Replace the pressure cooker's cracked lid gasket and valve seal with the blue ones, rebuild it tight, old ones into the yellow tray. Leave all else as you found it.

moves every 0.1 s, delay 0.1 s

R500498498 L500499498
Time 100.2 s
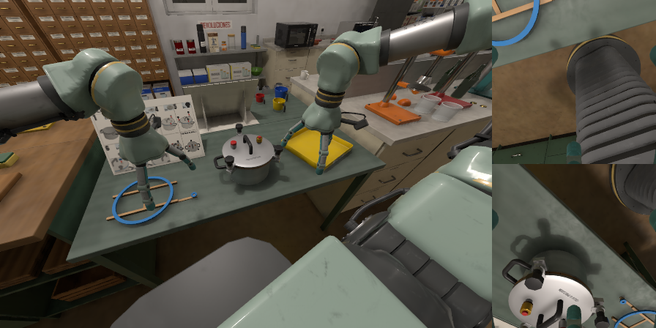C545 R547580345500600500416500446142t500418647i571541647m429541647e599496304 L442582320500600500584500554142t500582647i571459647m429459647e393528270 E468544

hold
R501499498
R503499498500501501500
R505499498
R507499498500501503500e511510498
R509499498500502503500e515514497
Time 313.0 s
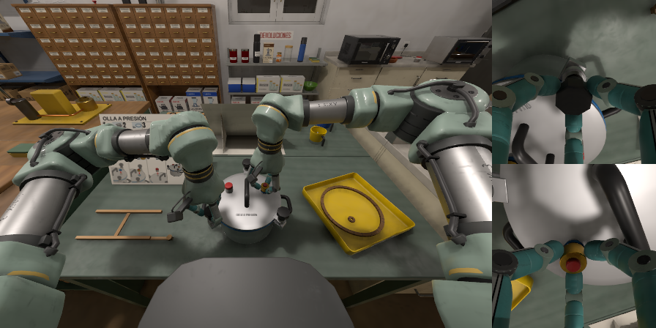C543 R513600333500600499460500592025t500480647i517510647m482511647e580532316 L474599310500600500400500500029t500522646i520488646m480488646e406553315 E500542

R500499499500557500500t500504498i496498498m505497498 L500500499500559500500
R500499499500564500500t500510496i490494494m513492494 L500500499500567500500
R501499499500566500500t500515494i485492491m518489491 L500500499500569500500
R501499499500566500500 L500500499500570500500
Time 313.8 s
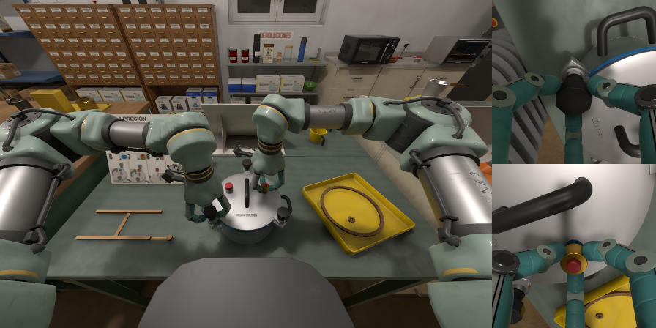C543 R513601334500600500587501550020t500483646i515508645m485511646e582540317 L474599310500600500495500600029t500522646i520488646m480488646e404541313 E500542

R500498498500567500500 L500500499500570500500
R500498498500567499500 L500500498500570500500
R500498498500567499500e497519503 L500500498500571500500
R500498498500567500500 L501500498500570500500
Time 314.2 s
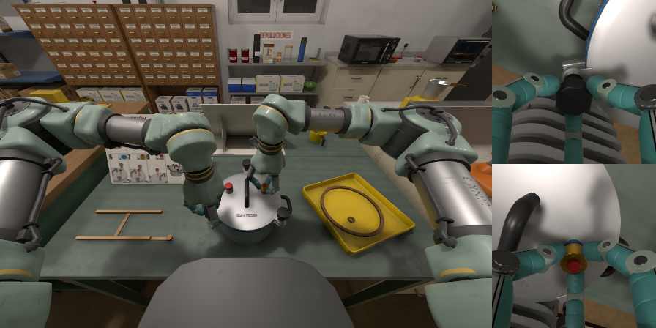C543 R513601333500600500599500485020t500483646i515508646m485511646e582543318 L474599310500600500560500580029t500522646i520488646m480488646e404537312 E500542

R499498498500567500500 L501500498500570500500
R499498498500567500500 L500500498500570500500
R499498498500567500500 L500500498500571500500
R499498498500567500500i485494492m513488492 L500500498500571500500
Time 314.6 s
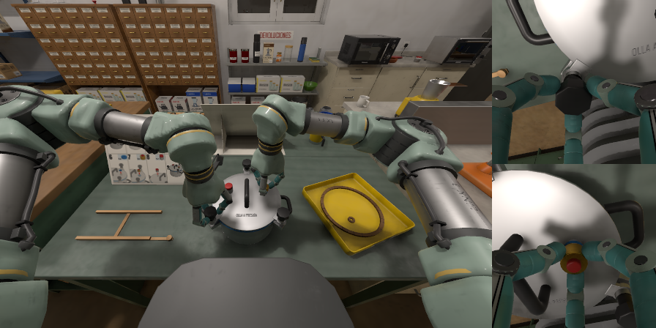C543 R513601333500600500552500414020t500483646i516508646m485511646e581551318 L474599310500600500600500501029t500522646i520488646m480488646e404531311 E500542

R499498498500566500500 L500500498500571500500
R499498499500566499500 L500500498500570500500
R499498499500566499500e495521501 L500500498500570500500
R499498499500567500500 L500500498500570500500
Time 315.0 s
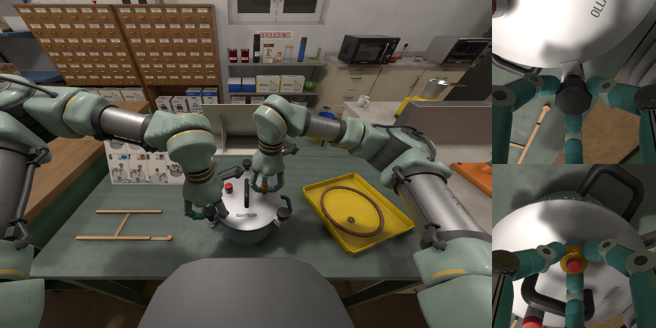C543 R513601333500600500487500401020t500482646i515508645m484510646e581555319 L474599309500600500577500436029t500522646i520488646m480488646e405528310 E500542

R499498499500567500500e495513501 L500500498500570500500
R499498499500567500500e497503501 L500500499500570500500
R499498499500566499500e498498501 L500500499500570500500
R499498499500560500500e497498501 L500499499500570500500
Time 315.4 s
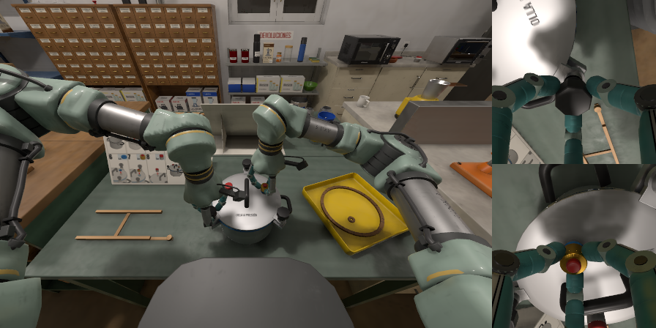C543 R513601333500600500421500438020t500482646i515508645m484510646e580559319 L474599309500600500507500400029t500522646i520488646m480488646e406524309 E500542

R499498499500550500500 L500500499500569500500
R499498499500532500500 L500500499500562500500
R499498499500516500500 L500500499500552501500
L500500499500534501500
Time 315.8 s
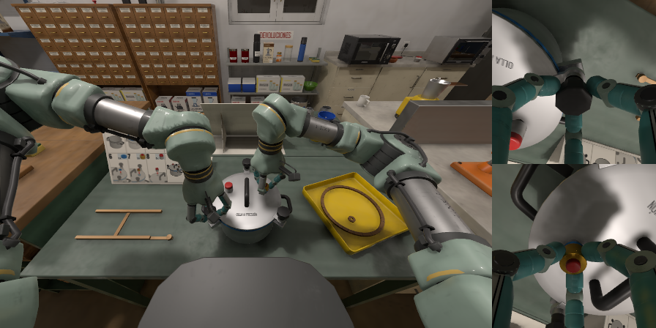C543 R513600333500600500401500489020t500482646i515508645m484510646e579559319 L474599310500600500431500428029t500522646i520488646m480488646e406520308 E500542

R500498500i486495493
hold
hold
hold
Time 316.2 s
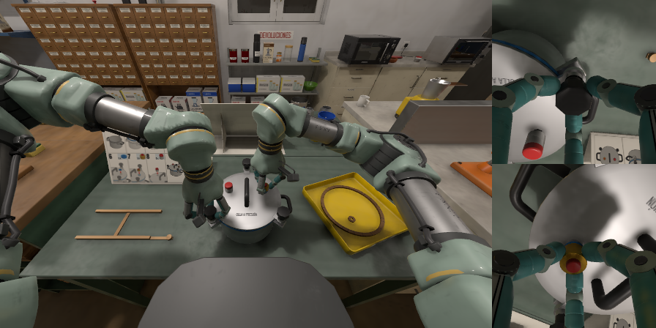C543 R513600333500600500401500489020t500482646i515508645m484510646e579559319 L474599310500600500420500440029t500522646i520488646m480488646e407519308 E500542

L500499499500500500500
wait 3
R500498499500498500500t500508496i492496496m508494496 L500500499500498500500t500493497i491506496m510506496
R500498499500495500500t500501499i498499499m501499499 L500500499500495500500t500499500i498501500m502501500
R500498500500486500500t500499500i501501500m499501500 L500500499500485500500t500501500i501499500m499499500
R500498500500474500500t500498500i502501500m498501500 L500500499500473500500t500502500i502498500m498499500
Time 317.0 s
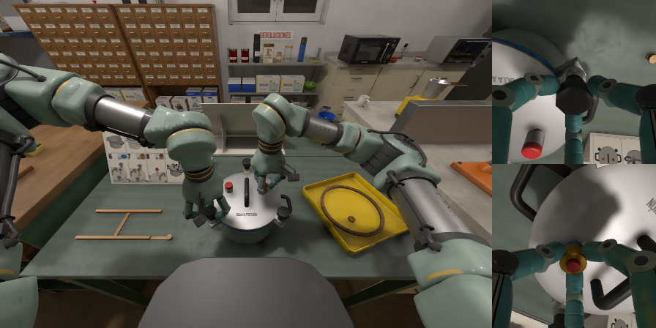C543 R513600333500600500401500484022t500481646i516509646m483510646e579559319 L474598310500600500423500436032t500523646i521488646m479487646e407520308 E500542

R500498500500457500500t500497500i503502500m497502500 L500500499500458500500t500503500i503498500m497499500
R500499499500444500500t500497500 L500499499500445500500t500505500i504497500m495498500
R500499499500436501500i502501500 L500498499501438500500t500505500i504498500
R500499498500433501500t500498500 L500499498501435500500t500504500
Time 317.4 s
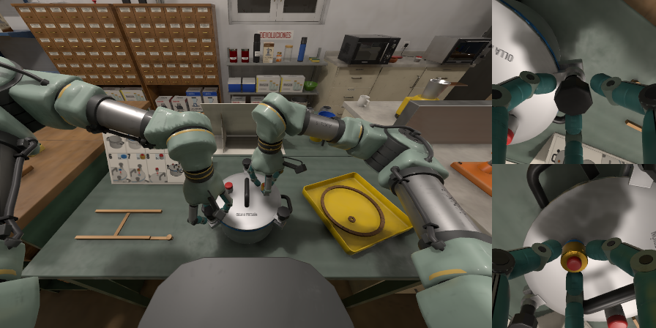C543 R513600334500600500419500441028t500478646i518511646m481512646e580555319 L474599310500600500460500408040t500527646i524486646m476486646e407521309 E500542

R500498498500432501500i502501500m499500500 L501499498501434500500
R501498498501432500500t500498500 L501499499500434500500
R500499499501432500500m499500500e501486499 L501498499500433500500t500501500
R500499499500432500500i501501501 L500498499500434500500
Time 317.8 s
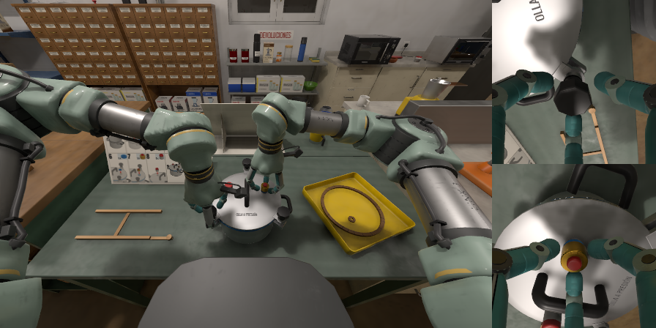C543 R513600333500600500494500400032t500476646i520512646m480512646e581547318 L474599309500600500543500410045t500530646i526485646m474484646e406525310 E500542

R500499499500432500500 L500499499501434500500
R500498499500432500500 L500499498501434500500
R501498499500432501500i501500500 L500499498501434500500
R501499499500431501500m499500501 L500498499500434500500
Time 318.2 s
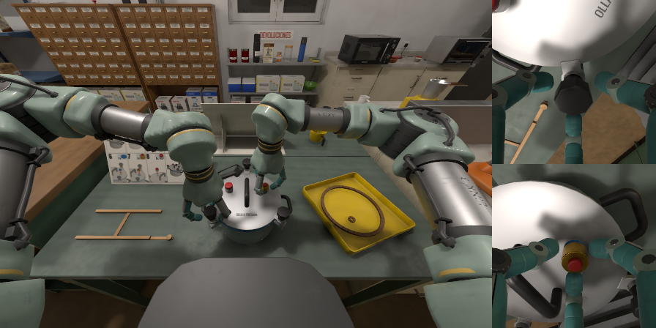C543 R513600333500600500559499419033t500475646i521513647m479512646e581544318 L474599309500600500590500456045t500531646i526485646m474484646e405528310 E500542

R501499499500431501500 L500499499500434500500
R500499499501432500500 L501499500500433500500
R500498499500432500500 L501499499501433500500
R500498499500432500500 L501499499501434500500
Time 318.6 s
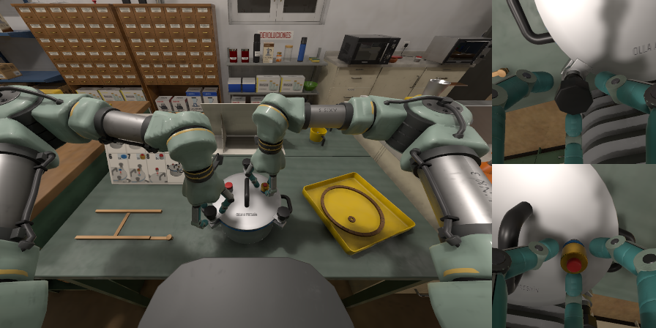C543 R513600334500600500600500495034t500475646i522513647m478512647e581537317 L474599310500600500592500540045t500531646i526485646m474484646e404534312 E500542

R500498498500432500500 L500498498501434500500
R500499499500432501500e499494499 L500499498500434500500
R500499499500432501500 L500499499500434500500
R500499499500432501500 L501499499500434500500
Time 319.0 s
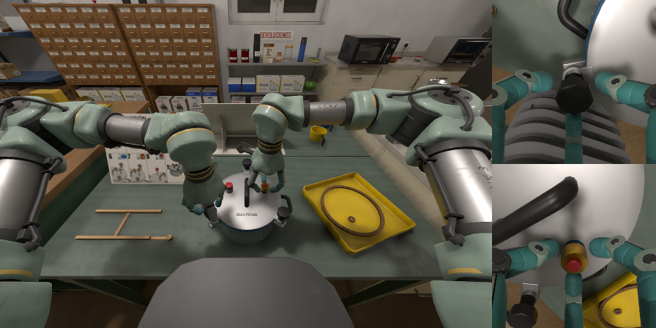C543 R513600334500600500580500560034t500475646i522513647m478512647e581533317 L474598309500600500547500588045t500531646i526485646m474484646e404537312 E500542

R501498499500432500500 L501499499500434500500
R501499498500431500500 L501498499500434500500e500511502
R500498499500431500500 L500499499500434500500
R500499499500433501500 L500499499500434500500
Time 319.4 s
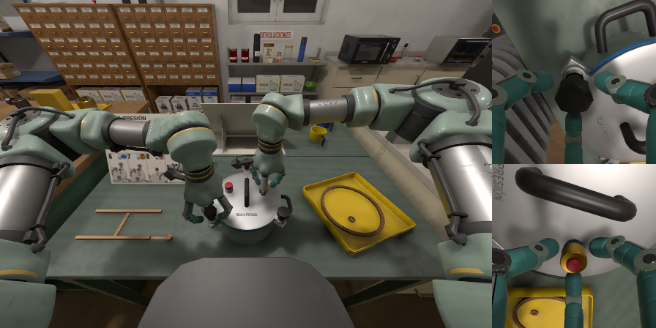C543 R513600333500600499504501600034t500475646i522513647m478512647e580530316 L474598310500600500464500593045t500531646i526485646m474484646e404542313 E500542

R500499499500440501500 L500499498500434500500
R500499499500449500500 L501498499500434500500
R500498499501467500500 L501498499500434501500
R500499499501483500500 L501499499500435501500
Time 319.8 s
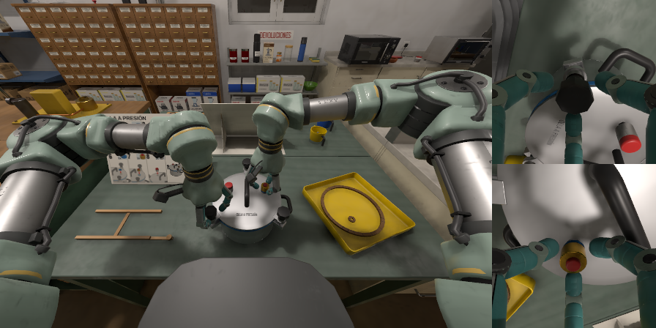C543 R513600334500600499449501586034t500475646i522513647m478512647e580528315 L474598309500600500414500551045t500531646i526485646m474484646e405547314 E500542

L500499499500441501500
L500499498501450500500
L500499498501468500500
hold
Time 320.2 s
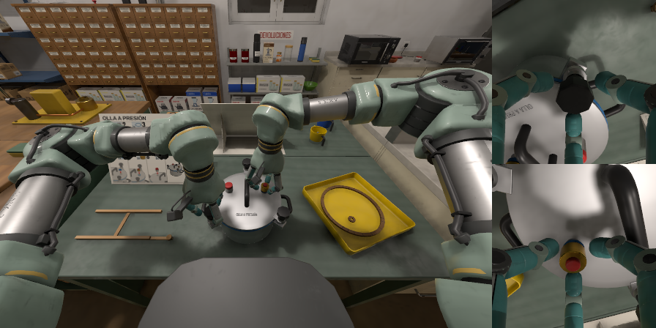C543 R513600334500600500441500581034t500475646i522513647m478512647e580527315 L474598309500600500401500487045t500531646i526485646m474484646e406552315 E500542

L500499499500495500500
hold
hold
R501498499500501500500t500503500i496498500m505498499 L501499499500502500500t500497500i498502500m503502500
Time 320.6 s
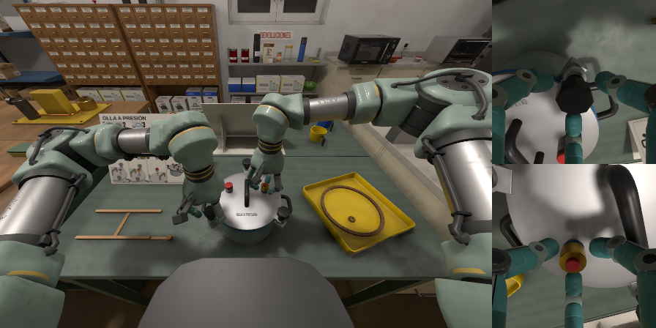C543 R513600334500600500441500581034t500475646i522513647m478512647e580527315 L474598309500600500402500478045t500531646i526485646m474484646e406553315 E500542

R500498499500503500500t500504500m505497499 L501499499500504500500t500493500i495503500m506504500
R500498499500507500500t500504500i496498500m505497500 L501499499500507500500t500497499i496503499m504503499
R500499499500511500500t500504500i496497500m504498500 L500498499500511500500t500498500i499501500m501501500
R500499499500521500500t500504500i496497500m504498500 L500498499500521500500t500496501i497502501m503502501
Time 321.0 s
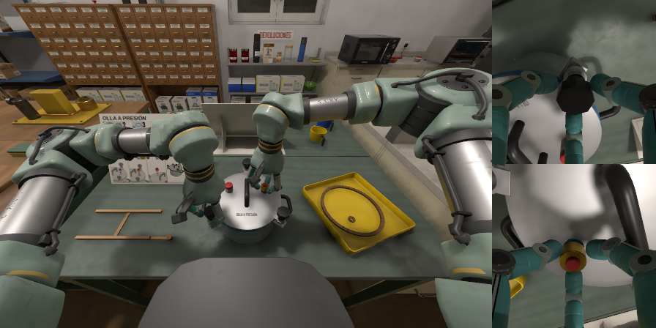C543 R513600334500600500446500584025t500479646i518510647m483510647e580527315 L474598310500600500401500485036t500527646i522487646m478487646e406553315 E500542

R500499499500532500500t500502499i497498498m503498498 L500499499500532500500t500497501
R500499499500546500500t500505497i494497496m507495496 L500499499500547500500t500496500
R501499498500557500500t500508495i490495494m511493493 L500499499500559500500t500497498i497501498m504502498
R501499498500564500500t500509496i490496495m510492494 L500499498500566500500t500491496i491505495m510505495
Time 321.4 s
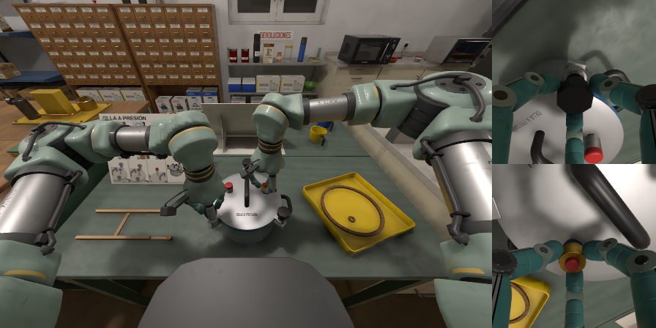C543 R513600334500600500481500598022t500480646i516508645m484510646e580528315 L474598310500600500402500522033t500525647i521488647m479488647e406550315 E500542

R500498498500567500500 L500499498500569500500t500488495i487509493m515507492
R500498498500567500500t500509497i489495495m511491494 L500498498500570500500t500490496i489508494m512506494
R500498498500567500500t500510496i488494494m512490493e501514503 L500498498500570500500t500489496i488509494m513506494
R500498498500567500500t500511495i487493493m514489491 L501498498500570500500t500488495i487510493m514507493
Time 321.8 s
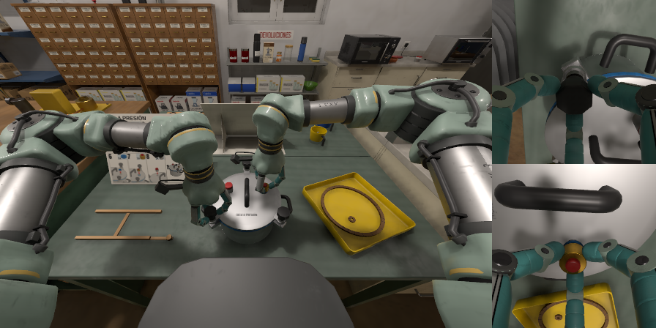C543 R513600333500600500562500579020t500481646i515509645m485510646e581532316 L474599309500600500456500590030t500524646i520488646m480489646e405542313 E500542

R500498498500567500500m513489492 L501498499500570500500i486510493m515507493
R500498498500567500500 L500498499500570500500
R499497498500567500500t500510495i487493494 L500498499500570500500
R499497498500567500500 L500498499500569500500
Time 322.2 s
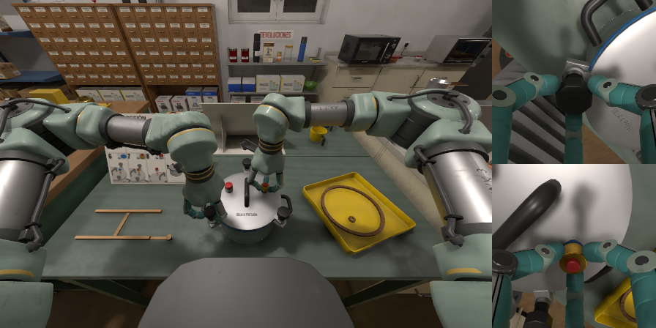C543 R513600333500600500599500513020t500482646i515509645m485510646e582536317 L474598309500600500535500594030t500523646i520488646m481489646e404537312 E500542

R499497499500567500500 L501498499499569500500
R499498499500567500500 L501498499500570500500
R499498499500567500500e499517503 L501498499500570500500
R499498499500567500500 L500498499500570500500
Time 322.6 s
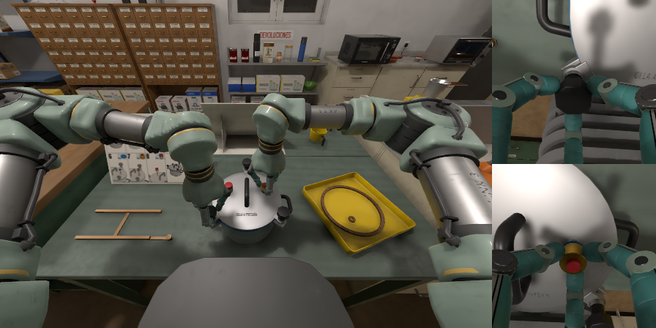C543 R513600333500600500580500440020t500482645i515509645m485510646e582540317 L474599309500600500592500540030t500523646i520488646m481488646e405532311 E500542

R499498499500567500500m513488492 L500498499499570500500
R499498499500566500500 L500498499499570500500
R499497499500566500500 L501498499500570500500
R499497500500567500500 L501498499500570499500i486512492m515509492
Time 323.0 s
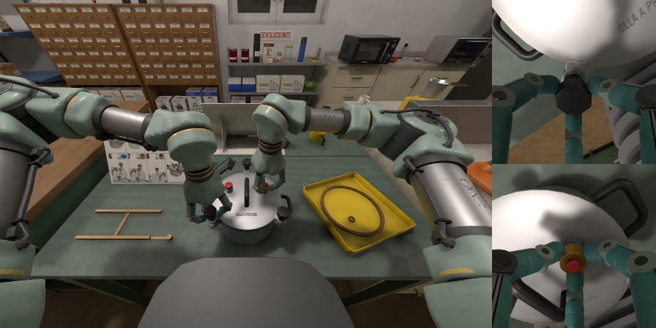C543 R513600333500600499516499401019t500481645i515509645m485510646e582546318 L474599310500600500592500462030t500523646i520488646m481488646e405528310 E500542

R499497500500567500500 L501498499500570500500
R499498500500567500500e497521502 L501498499500570500500
R500497500501567500500m512488492 L501498498500570500500
R500498500501567500500 L501498498500570500500
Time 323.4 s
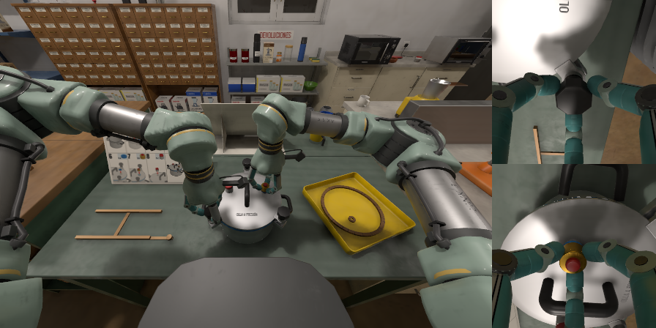C543 R513601333500600499450499413019t500481645i515509645m486509646e581550318 L474599310500600500545500411030t500523646i520488646m480489646e406525310 E500542

R500498500501566500500 L501498498499570500500
R500497500500559500500 L501498498500570500500
R501497500500550500500 L501498498500568500500
R501497500500532500500 L501498498500562500500
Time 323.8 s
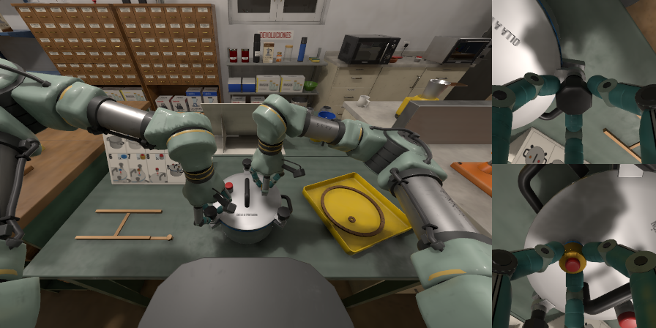C543 R513601333500600499405499469019t500481646i515509645m486509646e580557319 L474599310500600500467500406030t500523646i520488646m480489646e406522309 E500542

R501497499500517500500 L501498498500552501500
Rt500511495i488493493m511487492 L501498498500534501500
hold
hold
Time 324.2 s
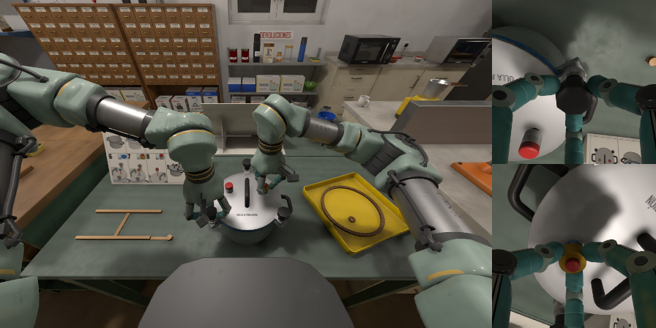C543 R513601333499600499400499490019t500481646i515509645m485509646e580559319 L474599309500600500421500439030t500523646i520488646m480489646e407520308 E500542

hold
L500498498500500500500
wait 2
R501497500501498500500t500509496i492494495m509491494 L501498498500498500500t500491497i490509495m512506495
R501497500501495500500t500503499i497498499m503497499 L501498498500495500500t500497499i496503498m504502498
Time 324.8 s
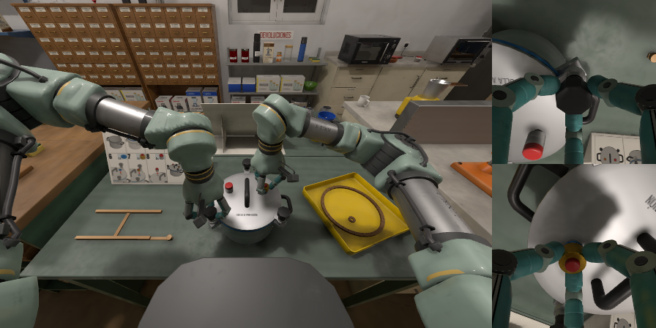C543 R513601333499600499400499490019t500481646i514509645m485508646e580559319 L474599309500600500420500440030t500523646i520488646m481489646e407520308 E500542

R501497499501485500500t500499500i501500500m499500500 L501498498500485500500t500501500i501500500m499500500
R501497499501473500500t500498500i501501500m498501500 L500498498500474500500t500502500i502499500m498499500
R501498499500456500500t500497500i502501500m497501500 L500498499500458500500t500503500i503498500m498499500
R501498499500444500500i502501499m498501499 L500499499500445500500t500504500i504497500m497499500
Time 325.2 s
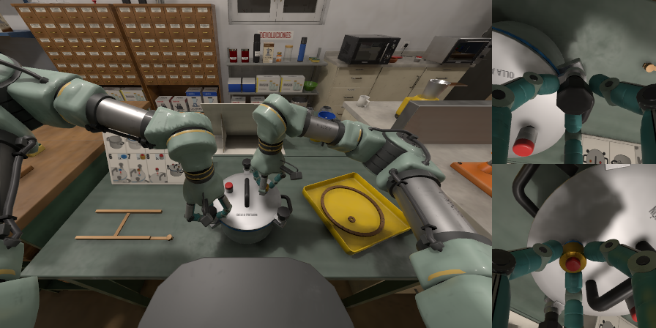C543 R513600333500600500404500472024t500479646i516511646m483510646e580558319 L474599309500600500433500426034t500525646i521488646m478487647e407520308 E500542

R500499499500435500500t500498500e501485500 L500499499500437500500t500505500i504497500m495498500
R500499499501433500500t500500499 L500499499500435500500
R500499499500432500500t500499500i502501501m498502501 L500499499500434500500i502499500
R500499499500432500500i503501501m497502501 L501499499501434500500
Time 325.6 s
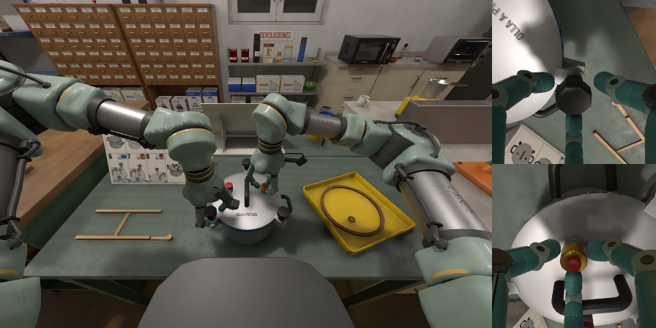C543 R513600334500600500447500415027t500477646i518511645m481510645e581552319 L474599309500600500497500400044t500530646i525485646m474485647e406523309 E500542

R500499499500431500500t500498501 L501499498500434500500
R500499499500431501500i502501501 L500499498500434500500
R501498499500432501500 L500499499500434500500
R501498499500432501500 L500499499501434500500
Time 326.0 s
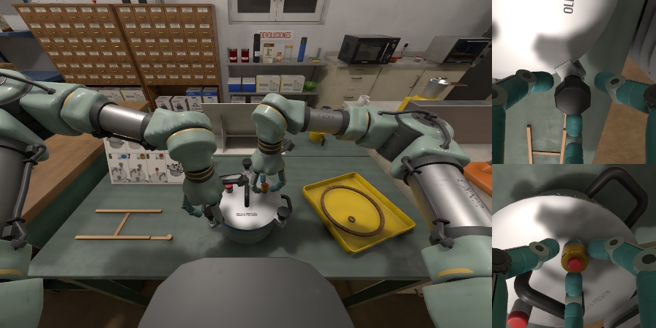C543 R513600334500600499524499403032t500476646i521512646m479512646e581546318 L474599309500600500567500426045t500530646i526485646m473485647e405526310 E500542

R500498499500432500500i501500500 L500499499501434500500
R500499499501432500500 L500499499500434500500
R500499498501432500500e499490499 L500499499500434500500e499510502
R500499498500432501500 L500499499500434500500
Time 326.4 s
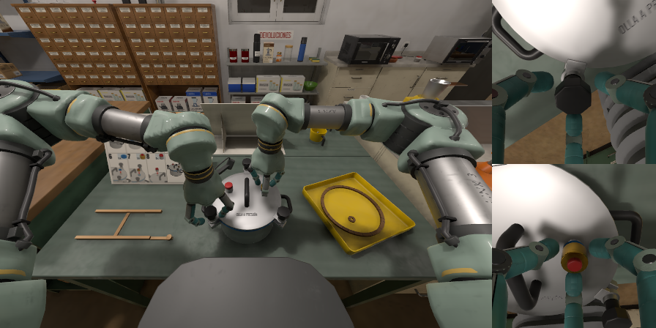C543 R513600334500600500586500448033t500475646i521512646m479512646e581540318 L474599309500600500600500493045t500530646i526485646m473485647e405530311 E500542

R500498499500431501500 L500499499500434500500
R500498499500431500500 L501498498500434500500
R500498499500431500500 L501499498500434500500
R500499499500432500500 L501499499500434501500
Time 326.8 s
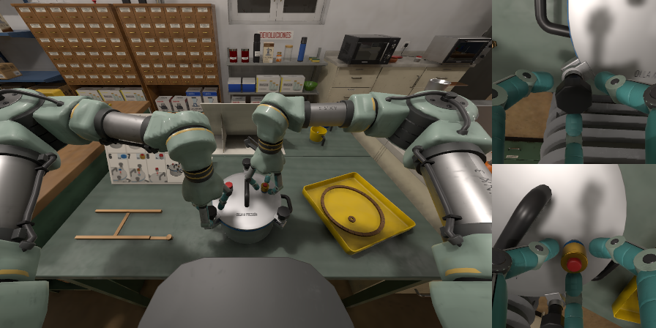C543 R513600333500600500594500534033t500475646i522512646m479512646e581535317 L474598309500600500570500571045t500530646i526485646m473485647e404535312 E500542

R501499499500432501500 L500499499500434501500
R501499499500432501500 L500499499500434500500
R501499499500432501500 L500499499501434500500
R500499499500432500500 L500499498501434500500
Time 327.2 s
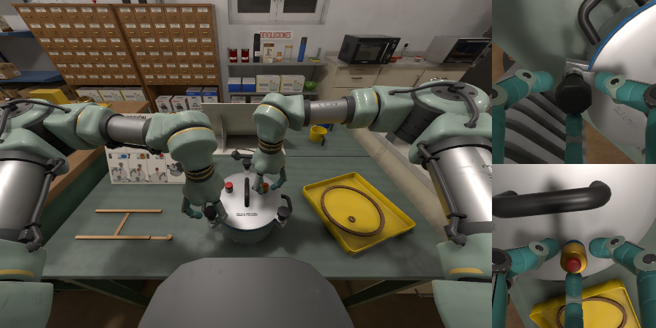C543 R513600334500600499542501591033t500475646i522512646m479512646e581531316 L474598309500600500502500600045t500530646i526485646m473485647e404540313 E500542

R500498499501432500500 L500499499500434500500
R500499499501433500500 L501499499500434500500
R500498499500439500500 L501499499500434500500
R500499498500449500500 L501499499500434500500
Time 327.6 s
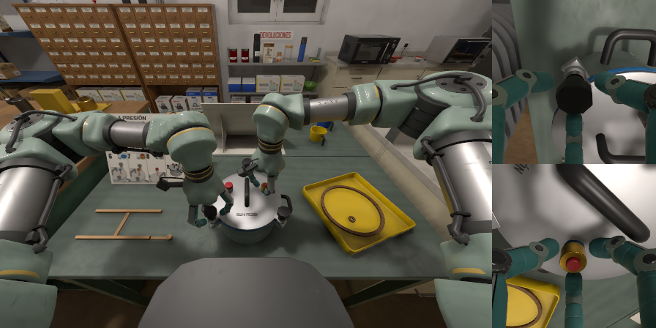C543 R513600334500600500467500594033t500475646i522512646m479512646e580527315 L474598310500600500432500573045t500530646i526485646m473485647e405545314 E500542

R500499499500467500500 L500499499500434500500
R500499499500483500500 L500499498500435500500
L500499499500441500500
R500498499500499500500 L500499499500451500500
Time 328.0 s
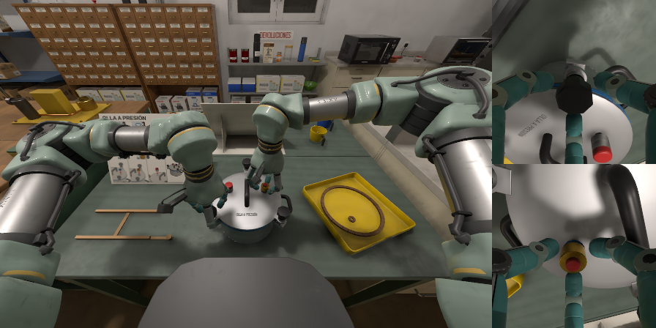C543 R513600334500600500441500581033t500475646i522512646m479512646e579526315 L474598309500600500400500507045t500530646i526485646m473485647e406551315 E500542

L500499499500468500500
hold
hold
hold
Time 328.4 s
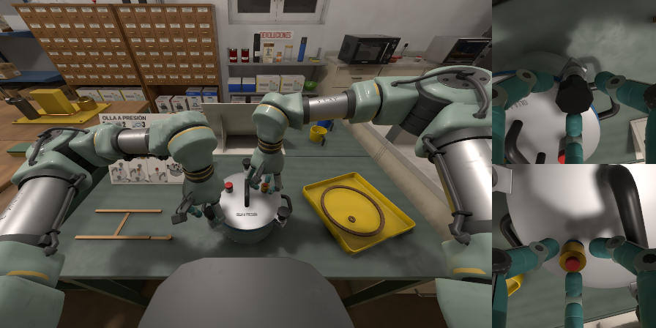C543 R513600334500600500441500581033t500475646i522512646m479512646e579526315 L474598309500600500402500479045t500530646i526485646m473485647e406553315 E500542

L501499499500500500500
Rt500504500i497498500m503498500 Lt500496500i498502500m504502500
R501499498500501500500t500505500i496498500m504498500 L501499499500501500500i492505500
R501499498500503500500i496498500m504498500 L500499499500503500500t500496500m504503500
R500499498500507500500t500505500i496498500m504498500 L500498498500507500500t500496500i497502500m505503500
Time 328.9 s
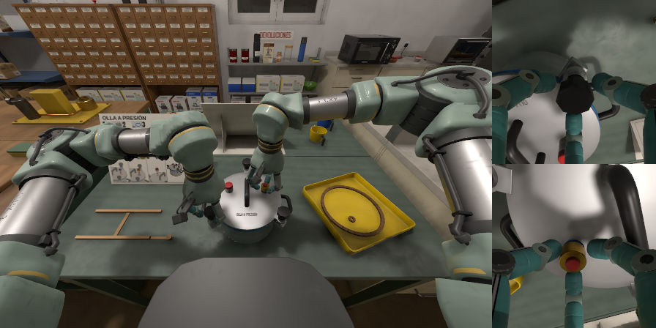C543 R513600333500600500442500581026t500479646i519511646m482510646e580526315 L474599310500600500402500480036t500527646i521488646m476486647e406553315 E500542

R500499499500511500500t500504500i496498500m504498500 L500498498500511500500t500496500i497501500
R500499499500521500500t500501500i499499500m501499500 L500499499500521500500t500498500i501500500m504502500
R500499499500532500500t500504498i495497497m506496497 L500499499500532500500t500497499i495503499m505502498
R500499499500546500500t500509495i490494494m511493493 L500499499500547500500t500494497i491506496m509505495
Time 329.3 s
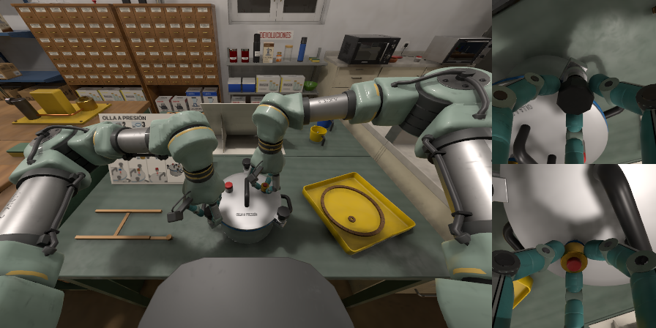C543 R513600333500600499460501592023t500481647i517509647m483510647e580527315 L474599309500600500400500501033t500525647i520488647m479488647e406552315 E500542

R500499499500557500500i489495494e502512503 L500499499500559500500t500492496i488508494m512506494
R500498499500564500500i490496495m510493494 L500498499500566500500m511505495
R500498499500567500500 L500498499500569500500
R500498499500567500500t500509496i489496495m511491494 L500498499501569500500i490507495
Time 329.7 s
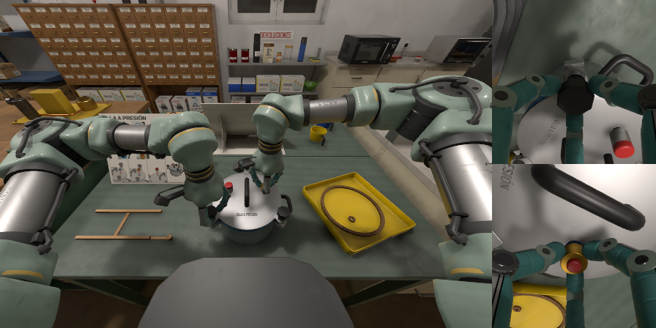C543 R513601333500600499527501596020t500482646i516508645m485510646e580531316 L474599309500600499425500566030t500524646i519489646m480489646e405546314 E500542

R500498499500567500500t500510495i487495494m512490493 L500498499501570500500t500492497i489508495m511505495
R500498499500567499500t500511495i486494493m514489492 L500498499500570500500t500491497i487509494m513506494
R500498499500567499500 L501498499500570500500t500489496i486509493m514507493
R500497499500567499500 L501498499500570500500i485510492m515508493
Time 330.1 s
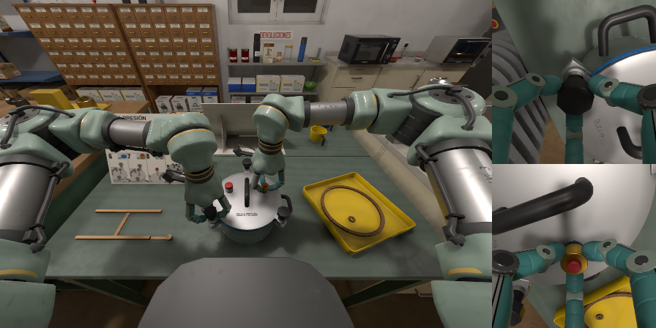C543 R513601334500600499581501558020t500482646i516508645m484510646e581533316 L474599309500600500485500599030t500524646i519489646m480489646e405541313 E500542

R500497499500567500500 L501498499500570500500
R500497498500567500500e501517503 L501498499500570500500
R500497498500567500500 L501498499500570500500
R500497498500567499500 L501498499500570499500
